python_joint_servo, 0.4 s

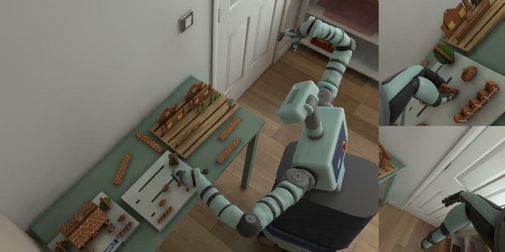R joints 111 122 -36 118 157 -141 111, 379 -411 295, 0 0 -100, 87 -50 0, 81, tips 13 -10 103, 18 89 104, 3 90 105. L joints 113 97 -91 102 110 -53 27, 620 346 61, 3 1 -100, -94 33 -2, 12, tips 12 -26 104, 18 -50 105, 3 -50 105. Torso joints 80. Base. Camera 223 1004 1647, 25 -50 -83, -92 -40 -4
right.servo_j([1.942, 2.137, -0.626, 2.065, 2.735, -2.463, 1.941])
right.gripper.move(0.081)
right.move_thumb(0.013, -0.010, 0.103)
right.move_index(0.018, 0.089, 0.104)
right.move_middle(0.003, 0.090, 0.105)
left.servo_j([1.974, 1.685, -1.590, 1.787, 1.912, -0.931, 0.476])
left.gripper.move(0.012)
left.move_thumb(0.012, -0.026, 0.104)
left.move_index(0.018, -0.050, 0.105)
left.move_middle(0.003, -0.050, 0.105)
torso.move(0.080)
base.move(0.000, 0.000, 0.000)

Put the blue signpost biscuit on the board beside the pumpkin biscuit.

left.servo_j([1.978, 1.687, -1.587, 1.788, 1.916, -0.939, 0.478])
left.gripper.move(0.020)
left.move_thumb(0.012, -0.023, 0.104)
left.move_index(0.018, -0.055, 0.105)
left.move_middle(0.003, -0.056, 0.105)
